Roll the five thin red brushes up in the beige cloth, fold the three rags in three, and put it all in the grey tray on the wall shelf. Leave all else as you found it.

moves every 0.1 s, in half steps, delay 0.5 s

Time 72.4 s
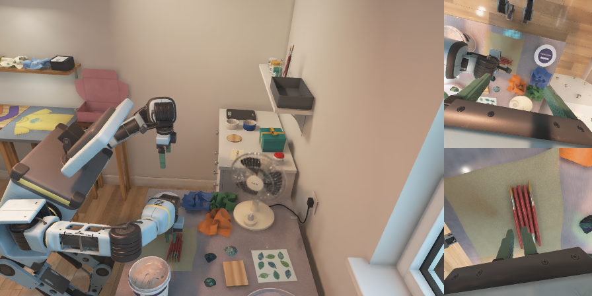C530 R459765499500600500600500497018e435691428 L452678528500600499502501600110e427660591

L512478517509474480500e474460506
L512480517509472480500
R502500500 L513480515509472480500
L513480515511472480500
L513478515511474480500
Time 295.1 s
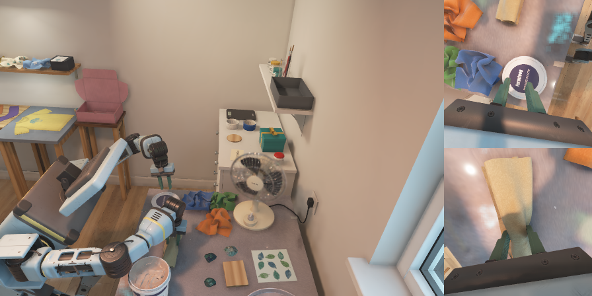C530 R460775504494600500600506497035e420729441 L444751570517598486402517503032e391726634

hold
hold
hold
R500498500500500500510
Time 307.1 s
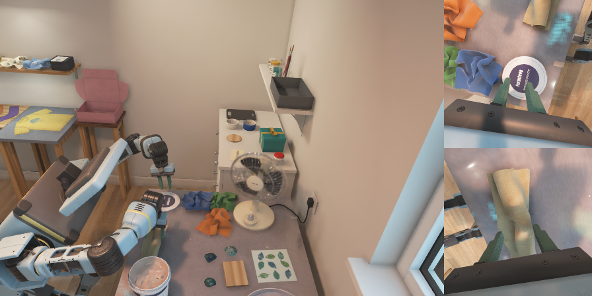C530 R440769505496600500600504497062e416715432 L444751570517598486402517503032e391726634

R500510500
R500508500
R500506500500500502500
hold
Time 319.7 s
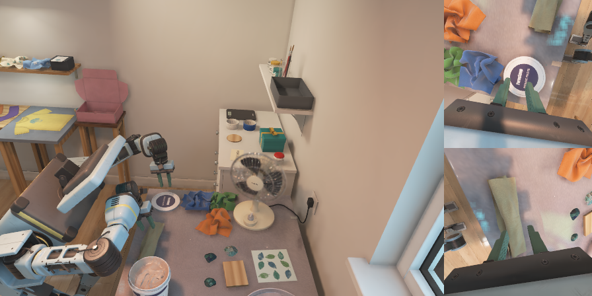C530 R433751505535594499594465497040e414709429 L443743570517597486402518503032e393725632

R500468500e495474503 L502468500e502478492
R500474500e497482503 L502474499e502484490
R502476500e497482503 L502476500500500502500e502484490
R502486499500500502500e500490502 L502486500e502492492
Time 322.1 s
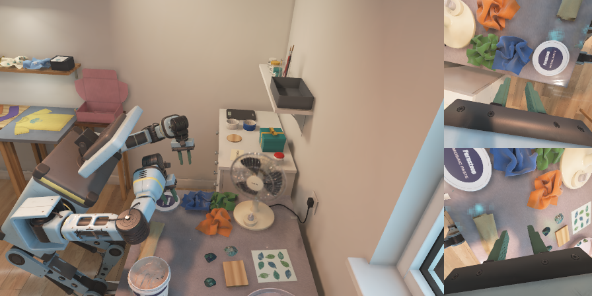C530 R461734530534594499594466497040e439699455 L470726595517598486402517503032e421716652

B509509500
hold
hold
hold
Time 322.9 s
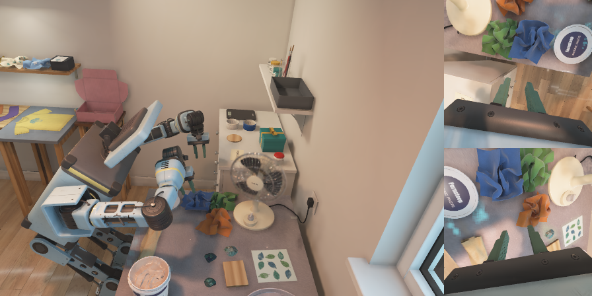C530 R474734543534594499594466497040e452699468 L484726608517598485402517503032e435716665

R511506406499478522500 L504534425510494511500e535468459
R510508410498478524500 L504536427510492511500e533466457
R509506414496478524500 L503536431509492513500e535466449
R509506414494476523500e476504440 L503534431509492513500e534462445
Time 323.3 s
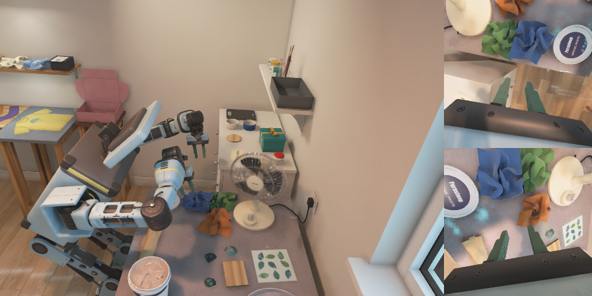C530 R474734541531595499595469500035e452698465 L484727606516598486401516502032e436715664

R509506412496476524500e470492445 L504534427510492511500e533468440
R511504412497476522500 L505534423508492510500e533472434
R515506415497472512500 L508538419504492507500e531484432
R518510420499468504500 L508538418501490502500e529496431
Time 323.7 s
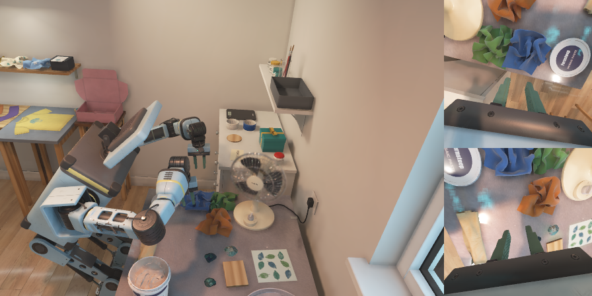C530 R477735522515599501598485516032e447700449 L485735590507600494400507498032e444708654

R519508422500466500500 L507540413500488500500e528508429
R519508422498466500500 L508540409499490498500
R521508423498464500500 L510540410499490498500
R521510425500464500500 L509540412500490500500
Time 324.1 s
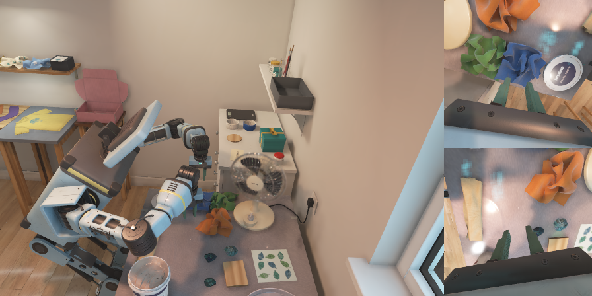C530 R479736503500600500594500535032e442700438 L486742574500600500400500492032e451702640

R521510431500466500500 L508540418500490500500
R519510441498466500500 L506542425498490500500
R517510457498466500500 L507540440499492498500
R517512473500468500500 L505540454
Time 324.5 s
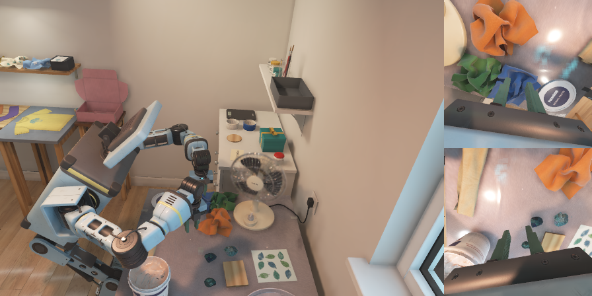C530 R483738486500600500582500558032e436704429 L488751555500600500401500484032e456705624

R516516485500468500500 L506538467500498500500
R516516492500468500500 L504538474500496500500
R516516496500470500500 L503538478
R515514498500472500500 L503534480498498500500
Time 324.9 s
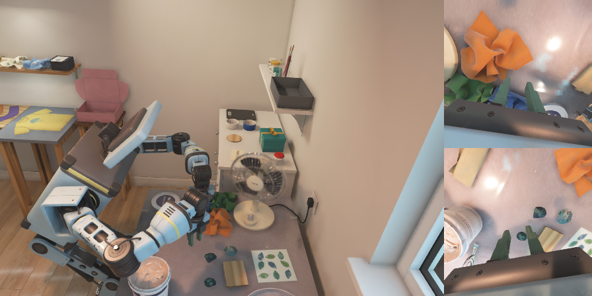C530 R488740474500600500564500577032e432706424 L490760539500600500403500477032e459709609

R509508498500482500500 L501522486
hold
R500500500
hold
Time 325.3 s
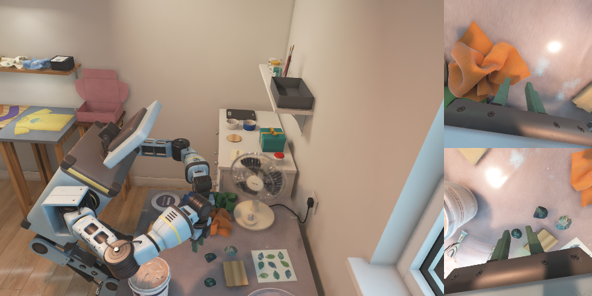C530 R491744471500600500545500589032e433708424 L491768533500600500403500475032e459713602

L500502500
L498508500
L494514501
L492518500
L492518500
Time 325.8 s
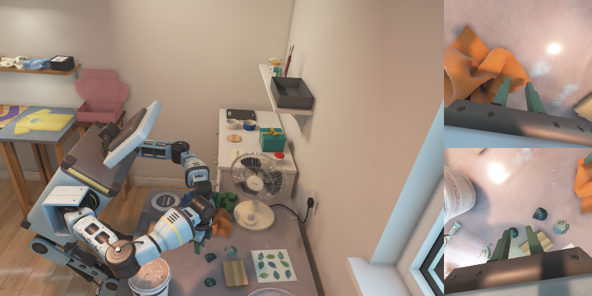C530 R492745471500600500538500593032e433708425 L491771531500600500403500474032e458715600

L496516501
L500512502
L500512500
L500510500
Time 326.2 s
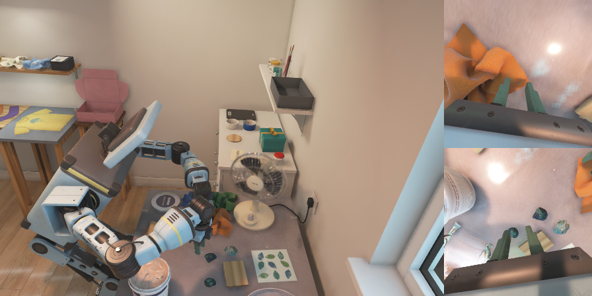C530 R492745471500600500538500593032e433708425 L490773531500600500403500474032e459716601

L500506500
hold
hold
L500504500500500500497
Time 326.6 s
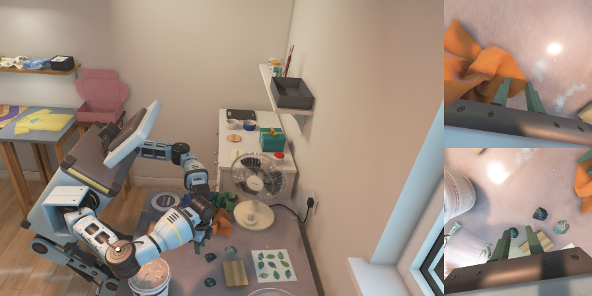C530 R492745471500600500538500593032e433708425 L490776531500600500403500474032e458718601

hold
L500504500500500500497
hold
L500504500502500500497
hold
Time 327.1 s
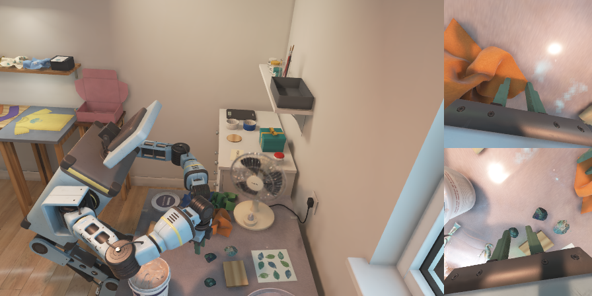C530 R492745471500600500538500593032e433708425 L490777531500600500403500474029e458718601

L500504500500500500497
hold
L500504500500500500497
hold
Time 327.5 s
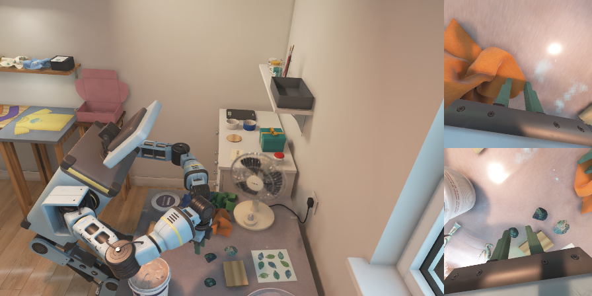C530 R492745471500600500538500593032e433708425 L489777531500600500403500474023e458718601

L500504500500500500497
hold
L500504500500500500497
hold
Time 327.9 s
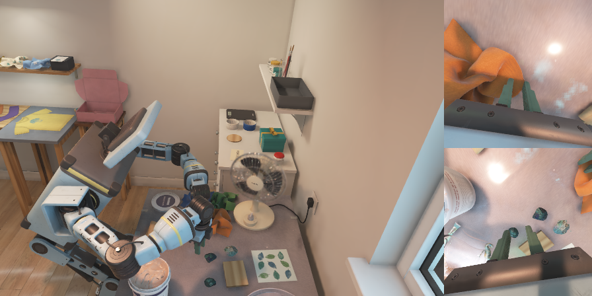C530 R492745471500600500538500593032e433708425 L489777531500600500403500474017e458718601

L500504500500500500497
hold
L500504500500500500497
hold
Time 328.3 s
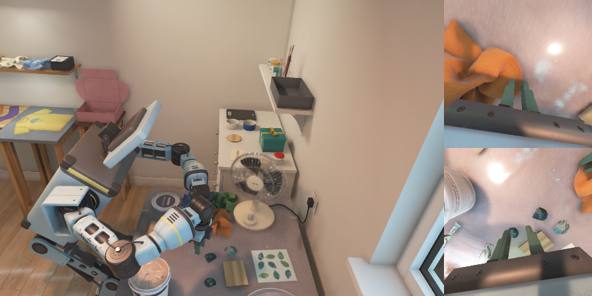C530 R492745471500600500538500593032e433708425 L489777531500600500403500474012e458718601

hold
hold
hold
hold
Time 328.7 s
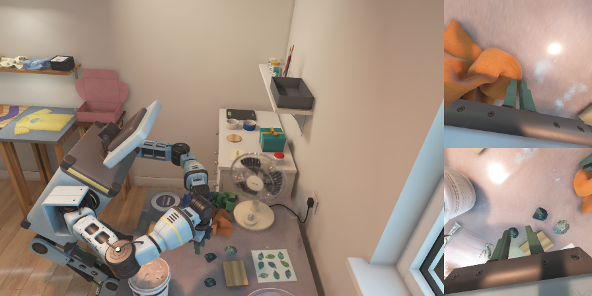C530 R492745471500600500538500593032e433708425 L489777531500600500403500474001e458718601

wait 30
L500502502
L498498501
L498494501
L498492501
L493490502500502500500
L486488505500506500500
L484488504500508500500
L486490507500508500500
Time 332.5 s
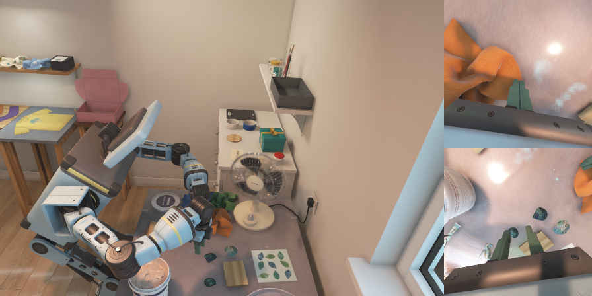C530 R492745471500600500538500593032e433708425 L489776531500600500403500474000e458718601

L486490507500508500500
L486490505500508500500
L491494502
L498498501
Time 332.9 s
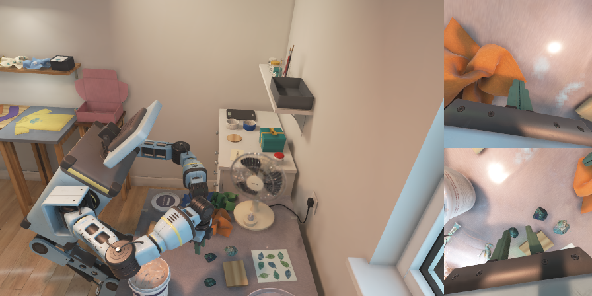C530 R492745471500600500538500593032e433708425 L487774532500600500403500478000e459717603

hold
hold
L504496499500484500536
L508494500500470500500
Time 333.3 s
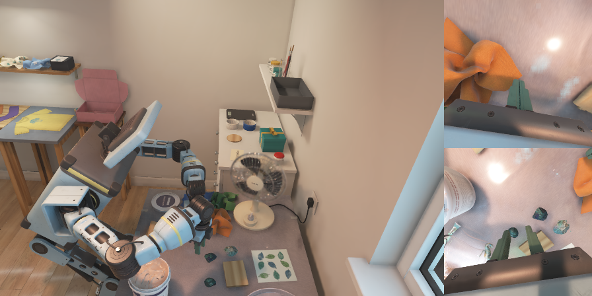C530 R492745471500600500538500593032e433708425 L484772533500600500402500483000e459716605

L509494498500464500500
L509494498500464500500
L508494500500464500500
L508496500500464500500
L508500500500464500500
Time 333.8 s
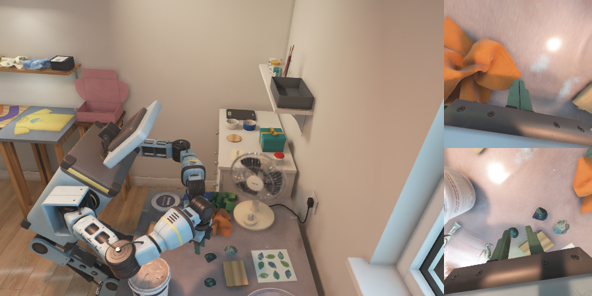C530 R492745471500600500538500593032e433708425 L485771533500600500403500475013e459715605

L507502498500464500500e499494496
L506506499500464500500
L506508499500464500500
L506510499500462500500
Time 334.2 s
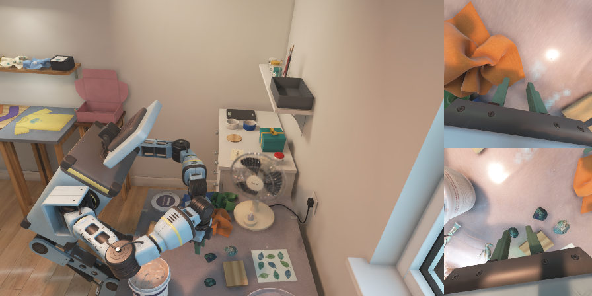C530 R492745471500600500538500593032e433708425 L487770533500600500413500450036e459715604

L507510498500466500500
L504510499500478500500
L502512500
L500514500
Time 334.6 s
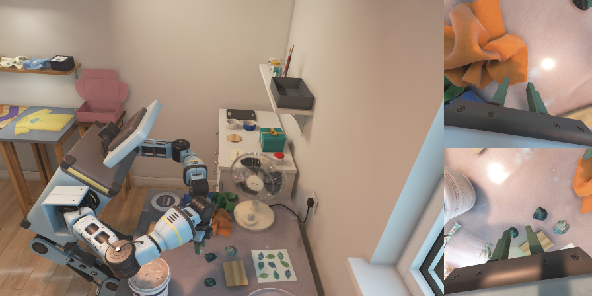C530 R492745471500600500538500593032e433708425 L488771533500600500430500429036e459715604

L500514500
L500512500
L500510500
L500510500
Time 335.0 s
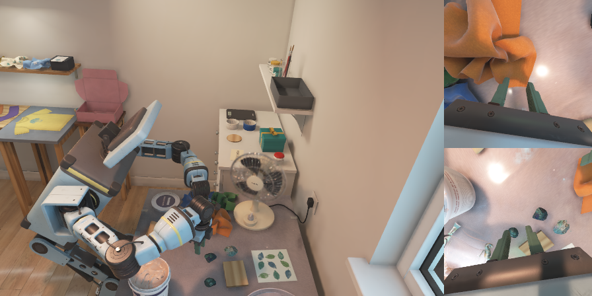C530 R492745471500600500538500593032e433708425 L489773532500600500446500416036e459716603

L500508500
L498506500
hold
hold
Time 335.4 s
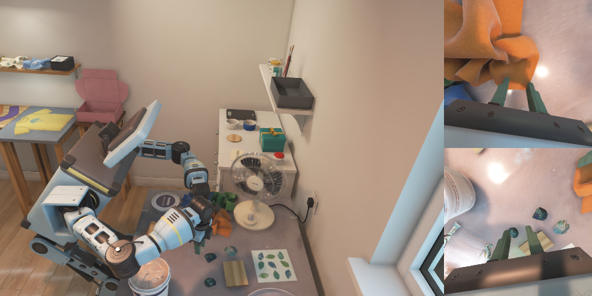C530 R492745471500600500538500593032e433708425 L489776533500600500446500416036e459717603

L500506500500500502497
hold
hold
L498506500500500502497
